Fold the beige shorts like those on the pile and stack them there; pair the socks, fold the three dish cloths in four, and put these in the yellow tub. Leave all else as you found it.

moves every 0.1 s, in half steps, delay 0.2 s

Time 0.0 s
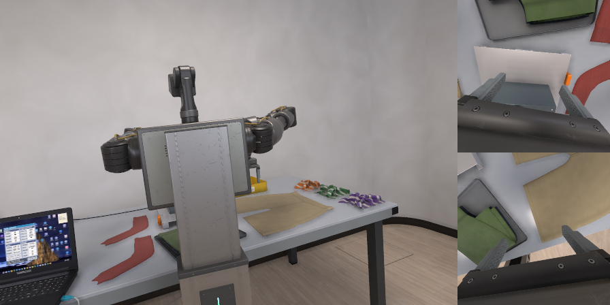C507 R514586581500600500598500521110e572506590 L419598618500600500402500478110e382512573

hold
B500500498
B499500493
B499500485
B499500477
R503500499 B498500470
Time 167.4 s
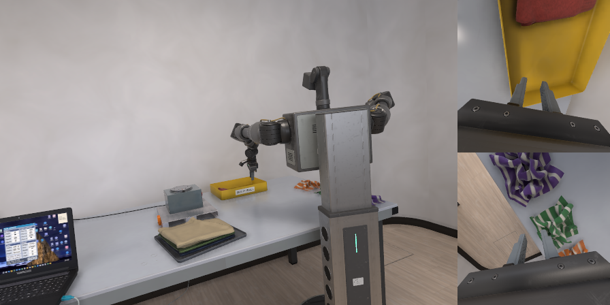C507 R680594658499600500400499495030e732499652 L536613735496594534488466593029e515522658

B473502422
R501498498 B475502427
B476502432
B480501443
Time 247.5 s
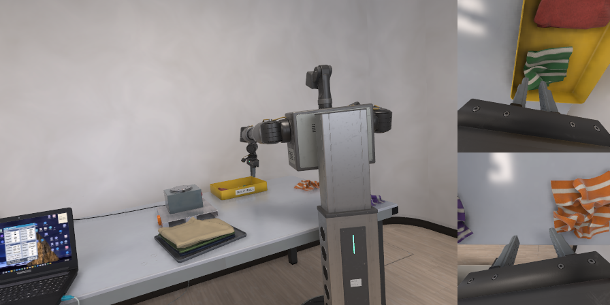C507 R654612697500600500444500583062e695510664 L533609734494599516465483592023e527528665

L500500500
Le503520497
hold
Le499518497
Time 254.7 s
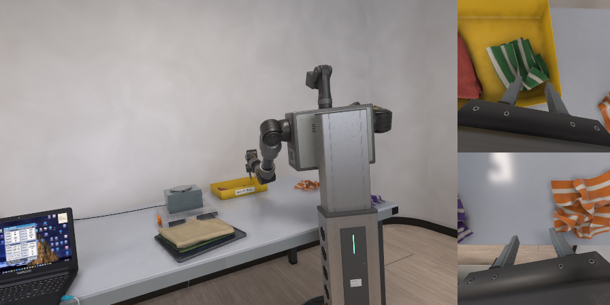C507 R654613697500600500444500583062e695510664 L536614738506588546600494498048e545589640

L500504500500514504500
hold
hold
hold
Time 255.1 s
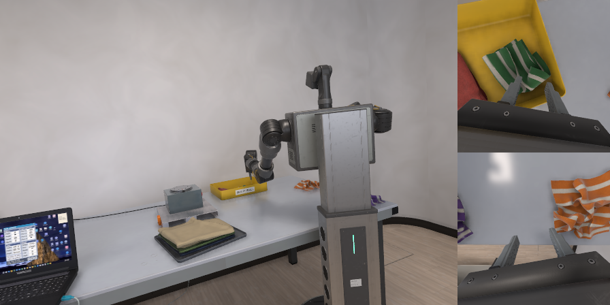C507 R654613697500600500444500583062e695510664 L537615739508589545599500484048e543587642

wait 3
Le484492506
Le471486511
L497498501e464482512
Le463480514
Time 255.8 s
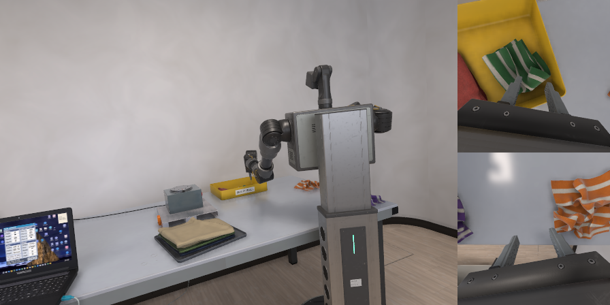C507 R654613697500600500444500583062e695510664 L537615739508589545599500484048e542587642

Le460476515
Le457472513
Le454468514
Le452466513
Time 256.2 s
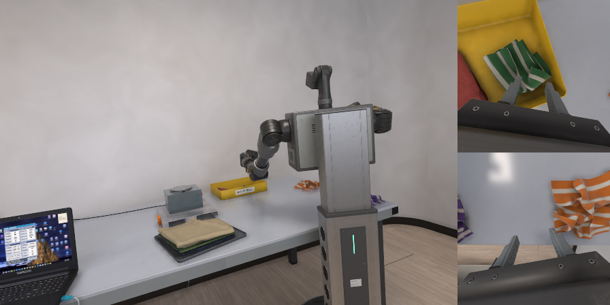C507 R654613697500600500444500583062e695511664 L537615739507589545599500484048e534583644

L500500500e452464513
Le455462512
Le455460512
Le457460511
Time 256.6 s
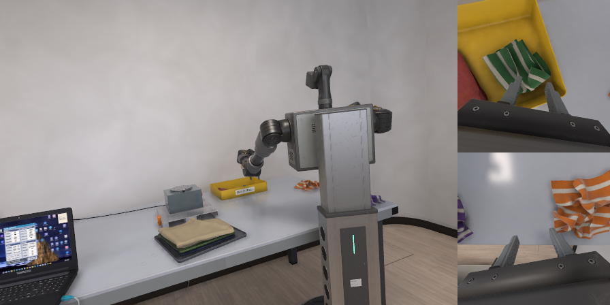C507 R654613697500600500444500583062e695510664 L537615739507589545599500484048e525577647

Le460458510
Le463458509
Le464454510
Le466452511
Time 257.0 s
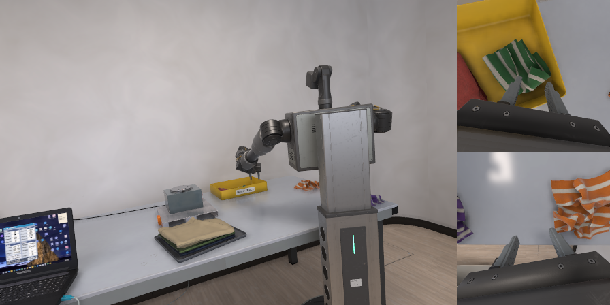C507 R654613697500600500444500583062e695510664 L537615739507589545599500484048e516569649

Le471452511
Le475454511
Le478452510
Le482450511
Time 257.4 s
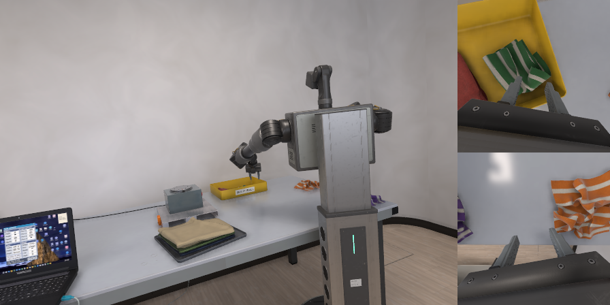C507 R654613697500600500444500583062e695510664 L537615739507589545599500484048e509560650

Le484450510
Le488448512
Le491456509
hold
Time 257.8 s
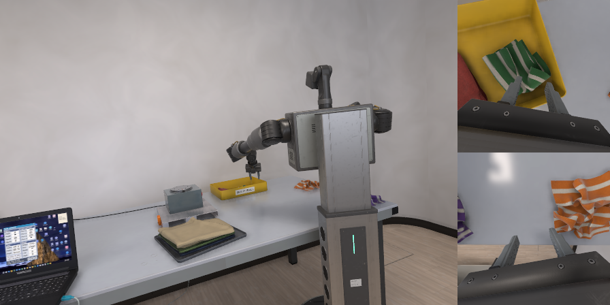C507 R654613697500600500444500583062e695510664 L537615739507589545599500484048e505550652

hold
hold
L499508502
L499516506499500502500
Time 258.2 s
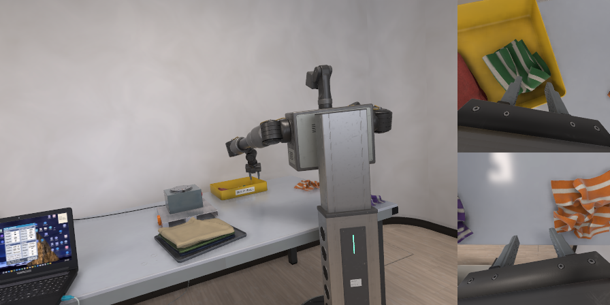C507 R654613697500600500444500583062e695510664 L537615739508589545599500484048e504544653

L501528512
L503534517
L503538517
L501538516
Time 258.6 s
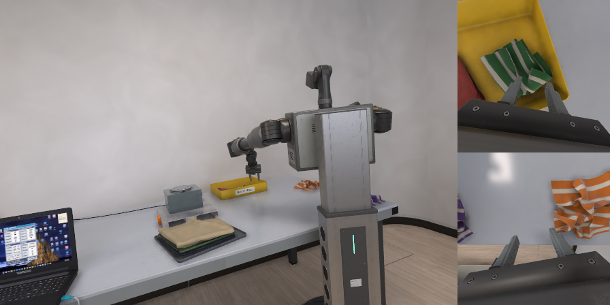C507 R654613697500600500444500583062e695510664 L537619741507589545599500484048e506545654

L501536516
L503536517
L503536517
L503536517
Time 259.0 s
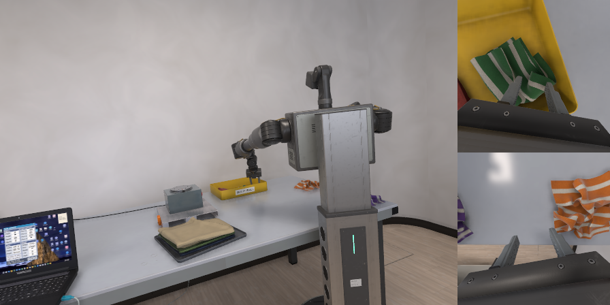C507 R654613697500600500444500583062e695510664 L537627744507589544599500484048e513549656

L502528514
L502520510
hold
hold
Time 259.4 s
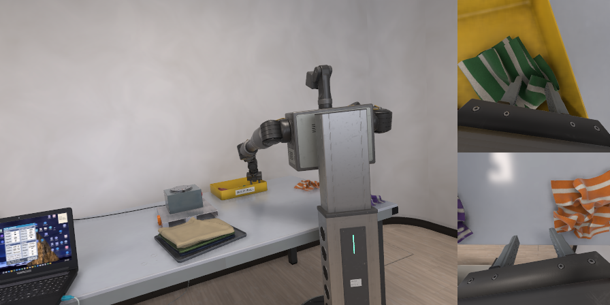C507 R654613697500600500444500583062e695510664 L538633747507589545599500484048e521551659

L499502502
hold
hold
hold
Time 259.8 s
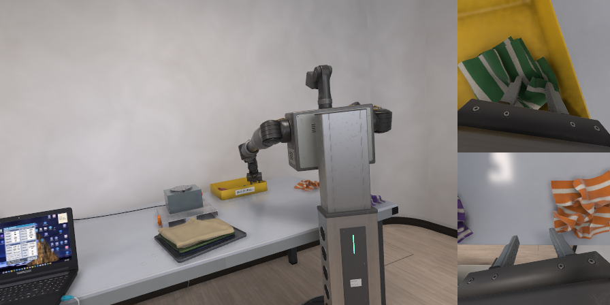C507 R654613697500600500444500583062e695510664 L538634748507589545599500484048e523552659

hold
L500498500500500500490
L500498500500500500490
L500498500500500500490
L500500500500500500490
L500500500500500500490
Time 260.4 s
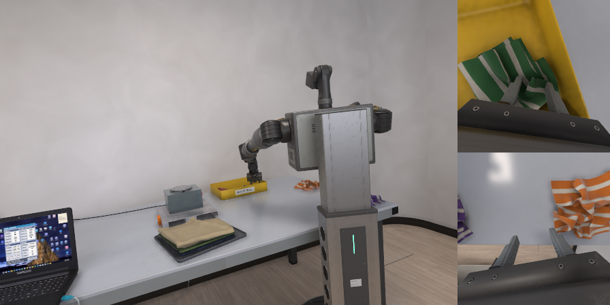C507 R654613697500600500444500583062e695510664 L538634748507589545599500484042e523552659

L501500498500500500490
L499500497500500500490
L498500499500500500490
L500500500500500500491
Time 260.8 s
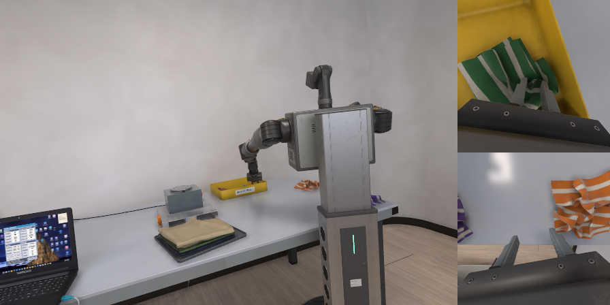C507 R654613697500600500444500583062e695510664 L538634748507589545599500484028e523552659

L502500501500500500491
L500500500500500500491
L500500500500500500495
hold
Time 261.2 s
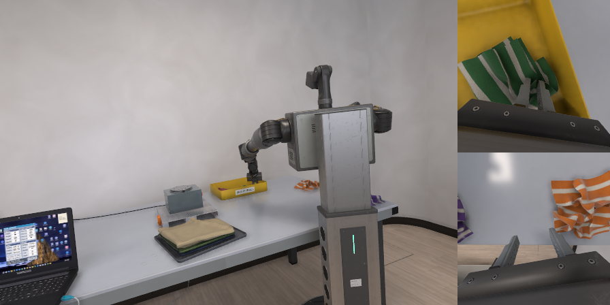C507 R654613697500600500444500583062e695510664 L538634748507589545599500484008e523552659

hold
hold
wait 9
L500486491
L498470481
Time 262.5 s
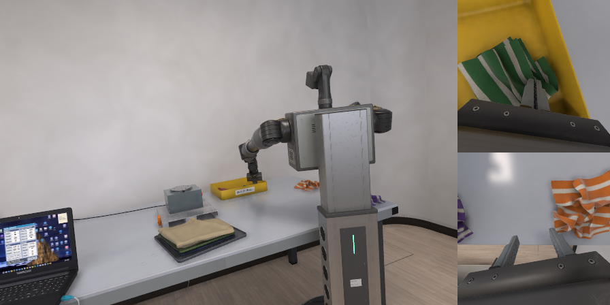C507 R654613697500600500444500583062e695510664 L538634748507589545599500484003e523552659

L496450471
L495440467
L497432474
L499430484498500499500
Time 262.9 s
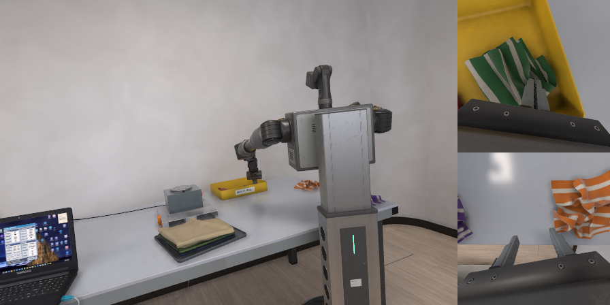C507 R654613697500600500444500583062e695510664 L537628744507589545599501484003e511549656

L501428494
L503428495496498500500
L502426496
L503424497496498500500
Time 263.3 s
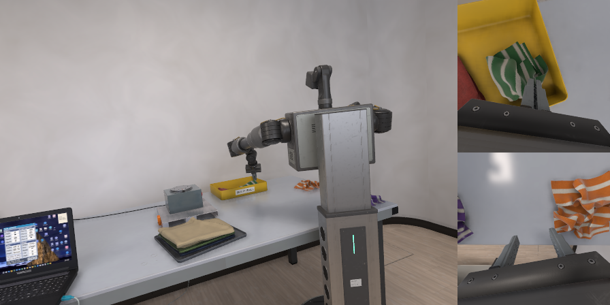C507 R654613697500600500444500583062e695510664 L537615741507589545599500484003e506544655

L503424499496498500500
L503424497496498500500
L503426497497498501500
L503426497497498501500e510446511
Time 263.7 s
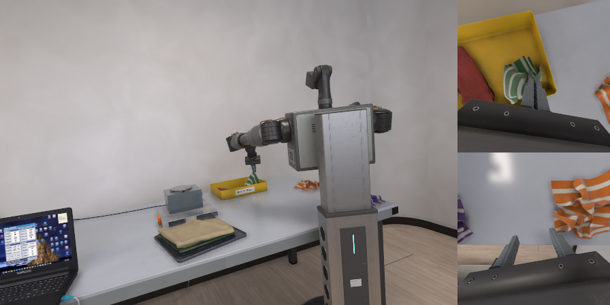C507 R654613697500600500444500583062e695510664 L537600740506590542599500486003e506535656

L503422495495498502500e509434509
L502418490495496502500e511422505
L504416486496496500500e509420504
L506414483494496499500e508418497
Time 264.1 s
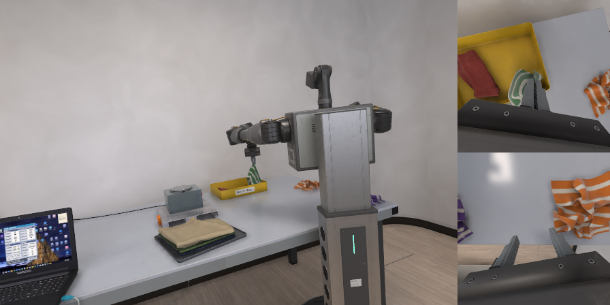C507 R654613697500600500444500583062e695510664 L537585740505591540599500487003e507525658

L507416479494496499500e508418493
L507424475495496502500e509424491
L507436475495496502500e509438491
L508450473493496501500e509448491
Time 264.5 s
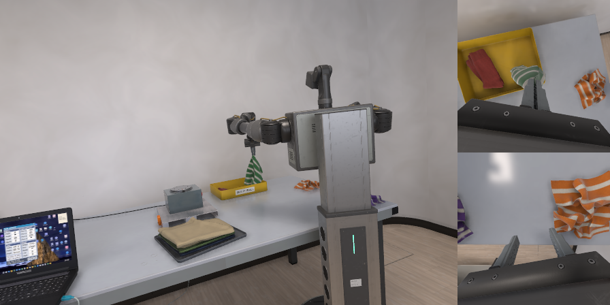C507 R654613697500600500444500583062e695510664 L539568736504593537599499490003e509508657

L510468469491498500500e505456489
L513478467491498500500e508460493
L518486462488498501500e511464494
L523488460488498501500e513466495
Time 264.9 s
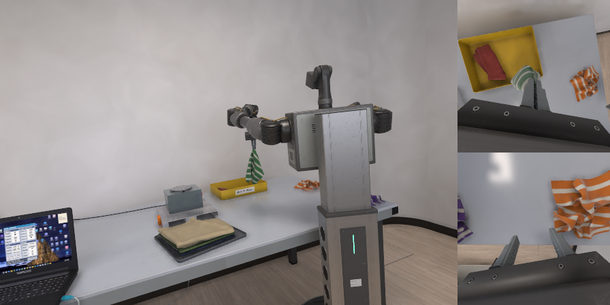C507 R654613697500600500444500583062e695510664 L540558731503594534600500492003e510497655

L527488455487498500500e514466493
L532488451487498500500e512468492
L538488447487498500500e516460490
L541490444488496501500e517456488
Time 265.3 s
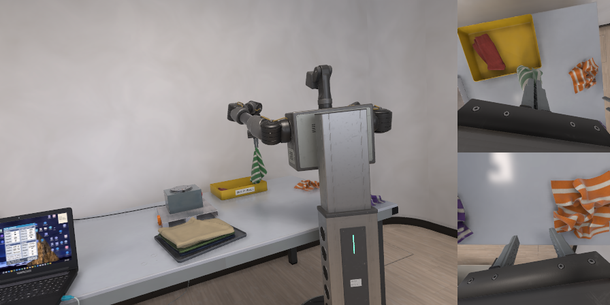C507 R654613697500600500444500583062e695510664 L545555723502597526600500493003e512490654

L543492441488496501500e519456487
L549492437487498500500e520456485
L553492434487498500500e525454485
L554492430487498500500e528452482
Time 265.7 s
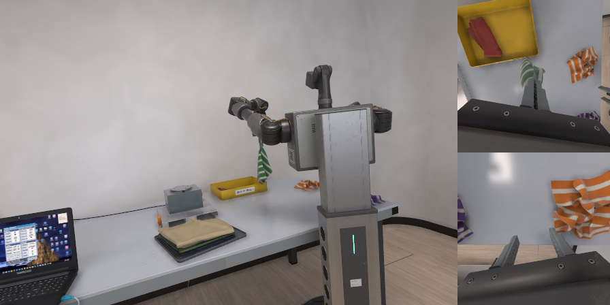C507 R654613697500600500444500583062e695510664 L553553712501598518600500496003e515482652

L559496426487498500500e532448479
L562496423487498499500e533454482
L566496420487498499500e529470489
L563498421487498500500
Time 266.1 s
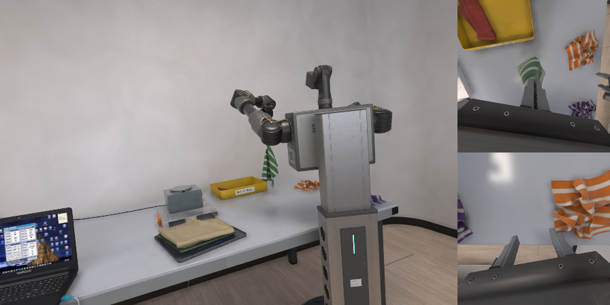C507 R654613697500600500444500583062e695510664 L564552698500600510600500497003e520472648

L552498436489498499500
L539498454493498501500
L522500477496500500500
hold
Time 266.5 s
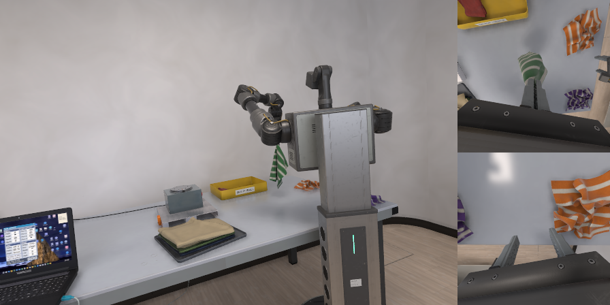C507 R654613697500600500444500583062e695510664 L576551683500600502600500499003e526468647

L501500498
hold
hold
hold
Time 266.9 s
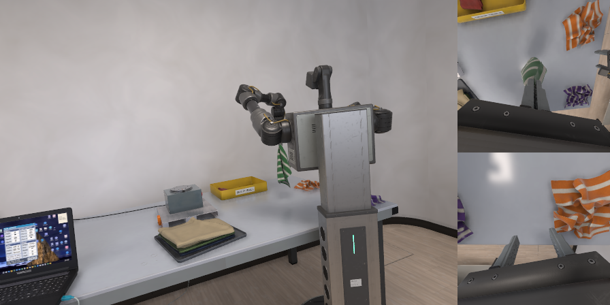C507 R654613697500600500444500583062e695510664 L579552680500600500600500499003e527468647

hold
hold
hold
hold
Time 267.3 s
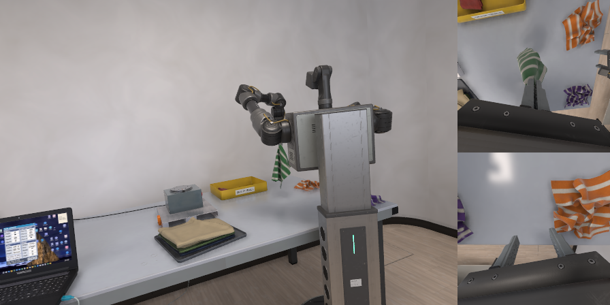C507 R654613697500600500444500583062e695510664 L579551680500600500600500499003e527468647

hold
hold
hold
hold
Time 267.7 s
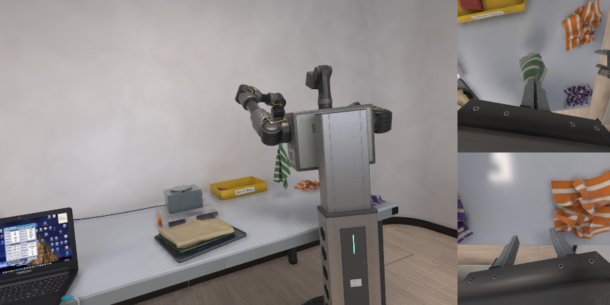C507 R654613697500600500444500583062e695510664 L578552680500600500600500498003e527468647

hold
hold
hold
hold
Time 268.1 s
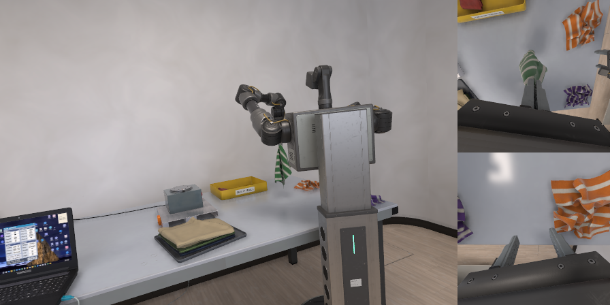C507 R654613697500600500444500583062e695510664 L578552680500600500600500498003e527468647

hold
hold
hold
hold
